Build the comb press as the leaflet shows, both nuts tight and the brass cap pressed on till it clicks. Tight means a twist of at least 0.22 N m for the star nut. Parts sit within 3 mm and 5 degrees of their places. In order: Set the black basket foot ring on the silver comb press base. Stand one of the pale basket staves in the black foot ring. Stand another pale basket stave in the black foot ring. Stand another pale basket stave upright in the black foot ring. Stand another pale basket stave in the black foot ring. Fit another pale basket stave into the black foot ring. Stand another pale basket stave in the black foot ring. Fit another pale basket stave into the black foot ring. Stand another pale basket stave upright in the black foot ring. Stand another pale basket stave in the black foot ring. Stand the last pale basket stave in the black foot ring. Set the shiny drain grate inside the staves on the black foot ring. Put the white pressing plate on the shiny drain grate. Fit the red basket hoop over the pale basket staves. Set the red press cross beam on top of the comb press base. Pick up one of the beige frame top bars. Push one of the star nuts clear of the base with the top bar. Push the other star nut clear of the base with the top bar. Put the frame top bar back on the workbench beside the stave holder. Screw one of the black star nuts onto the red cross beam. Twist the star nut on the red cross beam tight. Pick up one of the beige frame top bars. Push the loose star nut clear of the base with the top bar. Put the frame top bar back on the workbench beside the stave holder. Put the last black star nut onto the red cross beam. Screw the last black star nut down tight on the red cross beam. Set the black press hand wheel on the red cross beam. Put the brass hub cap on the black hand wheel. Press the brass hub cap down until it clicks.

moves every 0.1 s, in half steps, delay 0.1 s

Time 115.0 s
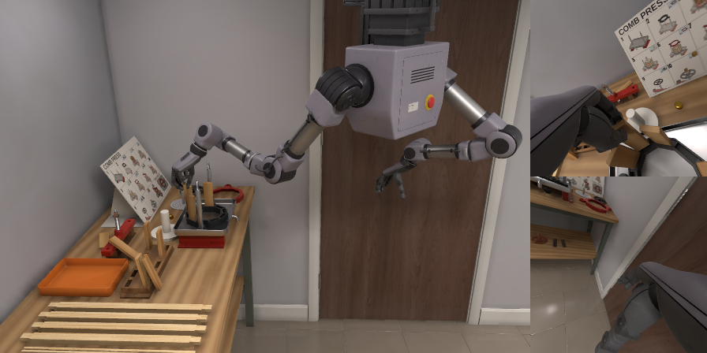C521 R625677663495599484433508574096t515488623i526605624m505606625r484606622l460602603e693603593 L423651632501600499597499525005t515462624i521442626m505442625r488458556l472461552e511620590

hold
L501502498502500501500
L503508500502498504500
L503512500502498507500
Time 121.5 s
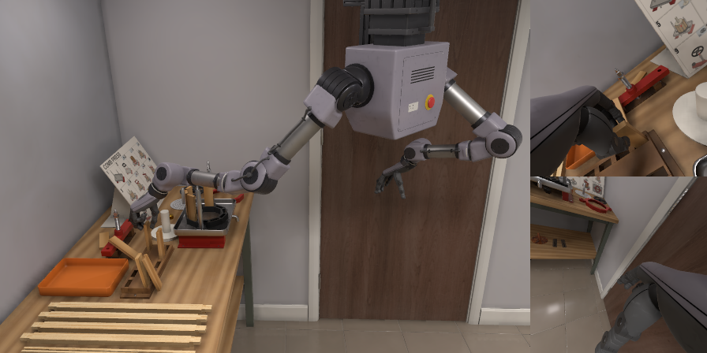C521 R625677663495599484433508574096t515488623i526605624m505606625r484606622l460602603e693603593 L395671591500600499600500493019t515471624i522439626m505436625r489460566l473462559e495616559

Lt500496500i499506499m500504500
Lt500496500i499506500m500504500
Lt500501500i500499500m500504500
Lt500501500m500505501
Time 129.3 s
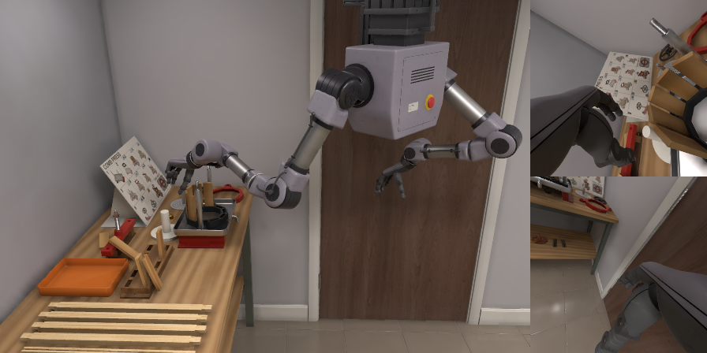C521 R625677663495599484433508574096t515488623i526605624m505606625r484606622l460602603e693603593 L417646622455589494557523421058t515490624i524417626m505417626r489460566l473462559e513628552

L492516388486498535500
L498522390483502530500
L502526391479504524500
L507530395477506520500
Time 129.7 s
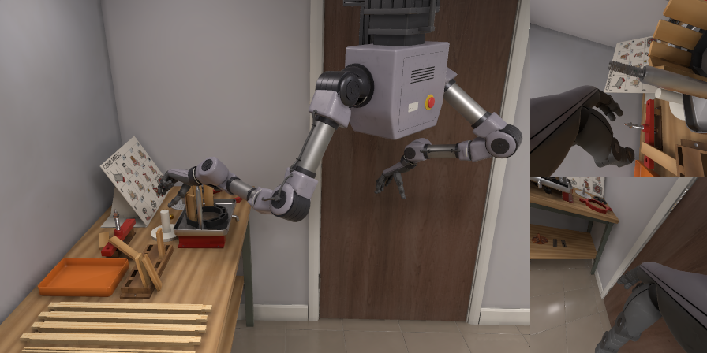C521 R625677663495599484433508574096t515488623i526605624m505606625r484606622l460602603e693603593 L413648595431571484551531420058t515490624i524417626m505417626r489460566l473462559e516624528

L507534398476508519500
L508536406475508516500
L508536413475510514500
L508538416475510514500
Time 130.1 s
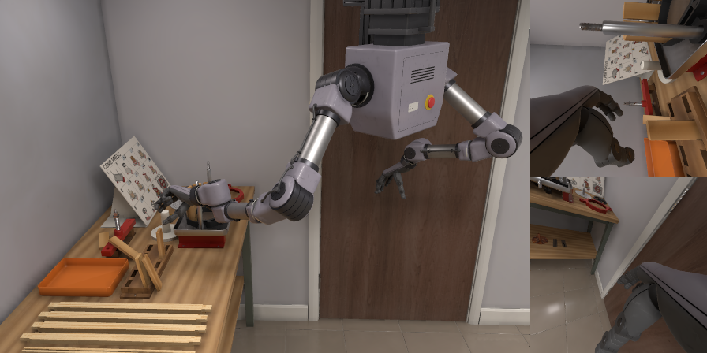C521 R625677662495599484433509574096t515488623i526605624m505606625r484606622l460602603e693603593 L414654574421557477543524413058t515490624i524417626m505417626r489460566l473462559e516611508

L506536422478512513500
L504534428479514514500
L498530436480516513500
L495526441483518512500
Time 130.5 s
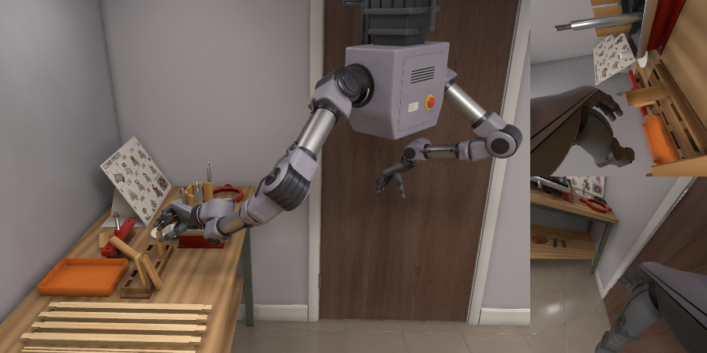C521 R625677663495599484433508574096t515488623i526605624m505606625r484606622l460602603e693603593 L415661557413544475533512406058t515490624i524417626m505417626r489460566l473462559e512599498

L491524446486520512500
L486522452489520512500
L484520458490520510500
L484518465492520507500
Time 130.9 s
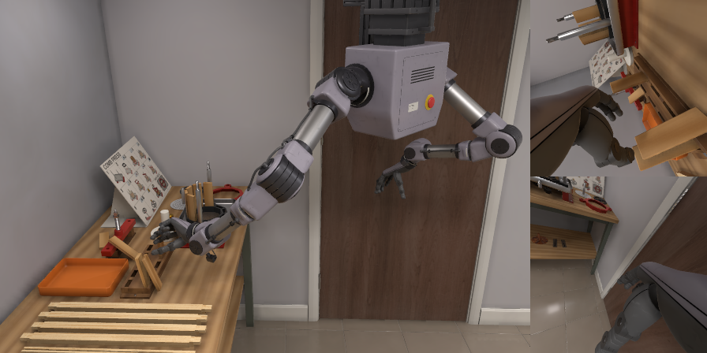C521 R625677662495599484433508574096t515488623i526605624m505606625r484606622l460602603e693603593 L413666546407533484518504402058t515490624i524417626m505417626r489460566l473462559e509593497

L486514472495516504500
L489510482497512500500
L496506492
L498502499498502499500
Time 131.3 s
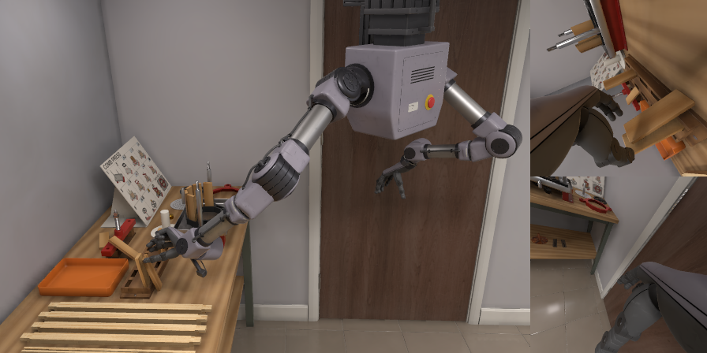C521 R625677663495599484433508574096t515488623i526605624m505606625r484606622l460602603e693603593 L410669540404529494506501400058t515490624i524417626m505417626r489460566l473462559e506593499

hold
hold
L500500500
L500502500t500497500i500502500m500502500
L498508499t500494500i500505500m500505500
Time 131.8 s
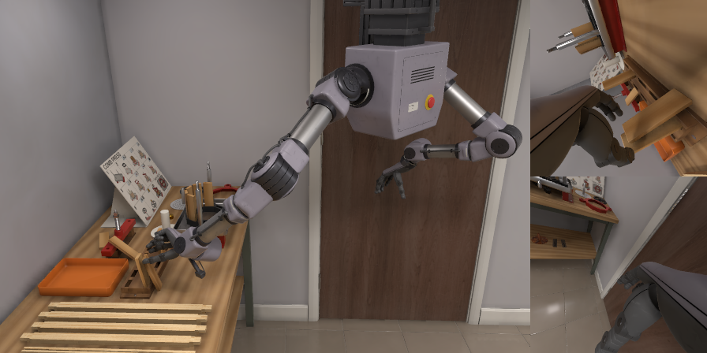C521 R625677663495599484433508574096t515488623i526605624m505606625r484606622l460602603e693603593 L410669540404529495506500400058t515490624i524417626m505417626r489460566l473462559e506593499

L498516499m500505500
L497524500t500495500i500505500m500505500
L497528500t500496500i500505500m500505500
L497524500t500496500i499505500m500506500
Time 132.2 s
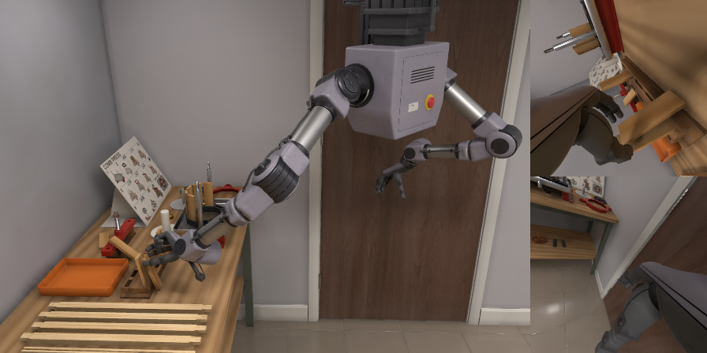C521 R625677663495599484433508574096t515488623i526605624m505606625r484606622l460602603e693603593 L409672540404529495505500400047t515484624i523422626m505422626r489460566l473462559e506596501

L498518499t500496500i499506500m500506500
L498510499t500496500i499506500m500506500
Lt500496500i499506500m500506500
Lt500499500i499506500m500506500
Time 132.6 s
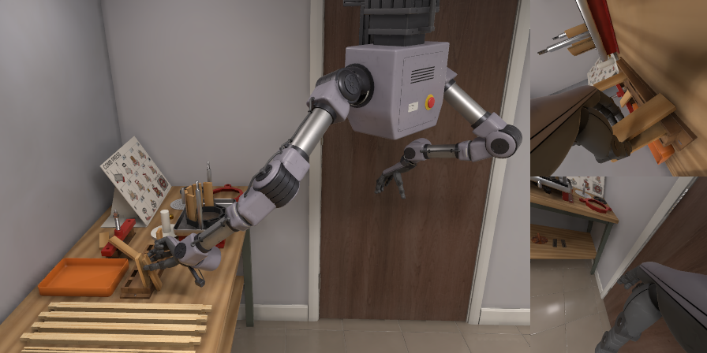C521 R625677663495599484433508574096t515488623i526605624m505606625r484606622l460602603e693603593 L409676540404529495505500400035t515479624i523429626m505429626r489460566l473462559e507600503

Lt501493499i500504499m500503499
Lt502480495i499508497m500507496r500500497l500500498
Lt503469490i499513495m500512494
Lt503468489i499515495m500514494r500500497l500500497
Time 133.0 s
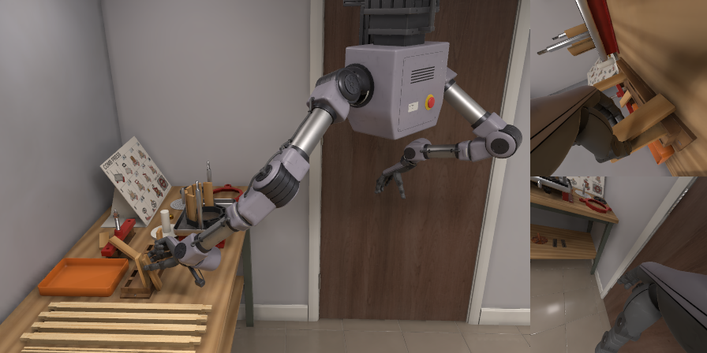C521 R625677663495599484433508574096t515488623i526605624m505606625r484606622l460602603e693603593 L409676540404529495506500400033t515479625i522432626m505432626r489460566l473462559e507600503

L500498500i499516496m500515495r500500497
L496488499m500515494l500500498
L494478501499500502500i499517495r500500497l500500498
L499466514499500504500m500516494r500500497l500500498
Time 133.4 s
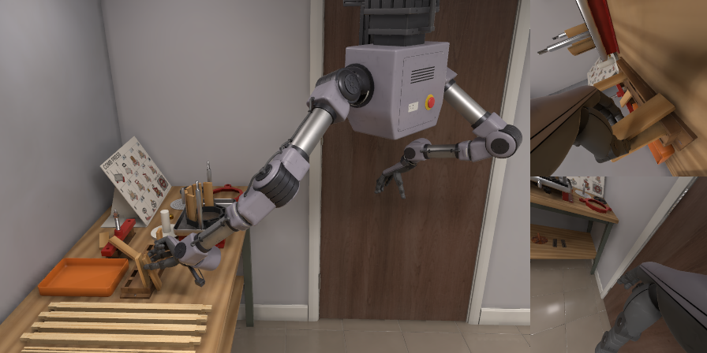C521 R625677663495599484433508574096t515488623i526605624m505606625r484606622l460602603e693603593 L409675540404529495506500400030t514476624i522431626m505431625r489460561l473462556e506599503

L510462530500500507500
L527466550499500512500r500499497l500499498
L544474568499500514500
L553478583502498517500
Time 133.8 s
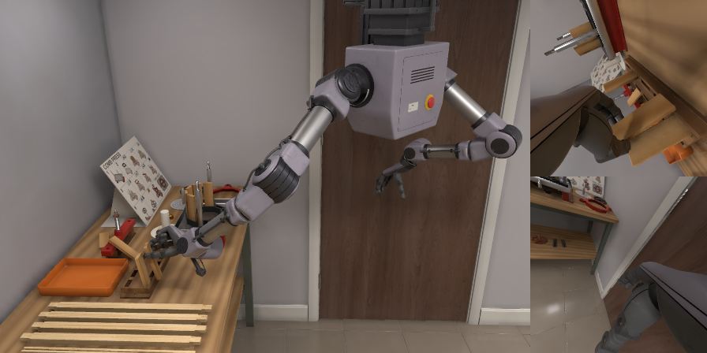C521 R625677662495599484433508574096t515488623i526605624m505606625r484606622l460602603e693603593 L411668546403524494506499400030t514477624i522432625m505432625r488459558l473462553e507595499

L555478587502494517500r500499499l500499499
L558478589504494515500
L562478590502494514500
L566478588502494514500
